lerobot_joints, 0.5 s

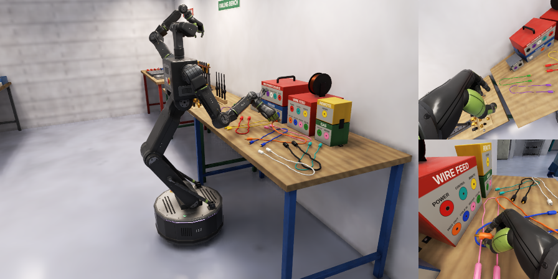R joints 22 15 -22 97 -24 -90 116, 571 -281 873, 63 4 -78, 4 -100 -1, 2, tips 11 35 124, 16 59 125, 6 45 63, -10 43 56, -22 42 51. L joints 26 130 18 89 129 -94 11, 283 409 1403, 0 0 -100, -100 0 0, 19, tips 15 -23 124, 15 -70 126, 6 -44 74, -10 -40 66, -21 -39 60. Torso joints 448. Base. Camera -451 -1950 1457, 29 89 -34, 94 -33 -5
{"right_j1.pos": 22.4, "right_j2.pos": 15.4, "right_j3.pos": -22.1, "right_j4.pos": 96.6, "right_j5.pos": -24.2, "right_j6.pos": -90.2, "right_j7.pos": 116.5, "right_grip.pos": 2, "right_thumb_x.pos": 11.4, "right_thumb_y.pos": 34.8, "right_thumb_z.pos": 124.1, "right_index_x.pos": 15.7, "right_index_y.pos": 59.2, "right_index_z.pos": 125.1, "right_middle_x.pos": 6.3, "right_middle_y.pos": 44.8, "right_middle_z.pos": 62.6, "right_ring_x.pos": -10.1, "right_ring_y.pos": 43.2, "right_ring_z.pos": 56.0, "right_little_x.pos": -22.1, "right_little_y.pos": 42.1, "right_little_z.pos": 50.8, "left_j1.pos": 26.4, "left_j2.pos": 129.7, "left_j3.pos": 17.7, "left_j4.pos": 89.1, "left_j5.pos": 128.8, "left_j6.pos": -93.6, "left_j7.pos": 10.6, "left_grip.pos": 20, "left_thumb_x.pos": 14.6, "left_thumb_y.pos": -22.8, "left_thumb_z.pos": 124.2, "left_index_x.pos": 14.9, "left_index_y.pos": -70.3, "left_index_z.pos": 125.7, "left_middle_x.pos": 6.4, "left_middle_y.pos": -43.8, "left_middle_z.pos": 74.5, "left_ring_x.pos": -10.1, "left_ring_y.pos": -40.1, "left_ring_z.pos": 65.9, "left_little_x.pos": -21.5, "left_little_y.pos": -39.1, "left_little_z.pos": 59.5, "t1.pos": 447.6, "forward.pos": 0.0, "left.pos": 0.0, "turn_left.pos": 0.0}

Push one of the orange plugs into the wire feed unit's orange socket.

{"right_j1.pos": 28.4, "right_j2.pos": 11.8, "right_j3.pos": -22.6, "right_j4.pos": 84.1, "right_j5.pos": -26.2, "right_j6.pos": -86.7, "right_j7.pos": 119.0, "right_grip.pos": 0, "right_thumb_x.pos": 20.2, "right_thumb_y.pos": 66.9, "right_thumb_z.pos": 109.1, "right_index_x.pos": 22.0, "right_index_y.pos": 27.7, "right_index_z.pos": 109.2, "right_middle_x.pos": 6.3, "right_middle_y.pos": 44.8, "right_middle_z.pos": 62.6, "right_ring_x.pos": -10.7, "right_ring_y.pos": 42.6, "right_ring_z.pos": 55.7, "right_little_x.pos": -21.7, "right_little_y.pos": 42.1, "right_little_z.pos": 50.8, "left_j1.pos": 26.5, "left_j2.pos": 129.7, "left_j3.pos": 17.7, "left_j4.pos": 89.1, "left_j5.pos": 128.8, "left_j6.pos": -93.7, "left_j7.pos": 10.6, "left_grip.pos": 20, "left_thumb_x.pos": 14.6, "left_thumb_y.pos": -22.9, "left_thumb_z.pos": 124.2, "left_index_x.pos": 14.8, "left_index_y.pos": -70.3, "left_index_z.pos": 125.7, "left_middle_x.pos": 6.3, "left_middle_y.pos": -43.8, "left_middle_z.pos": 74.6, "left_ring_x.pos": -10.1, "left_ring_y.pos": -40.2, "left_ring_z.pos": 65.7, "left_little_x.pos": -21.2, "left_little_y.pos": -39.1, "left_little_z.pos": 59.6, "t1.pos": 447.6, "forward.pos": -0.2, "left.pos": -0.2, "turn_left.pos": 0.0}
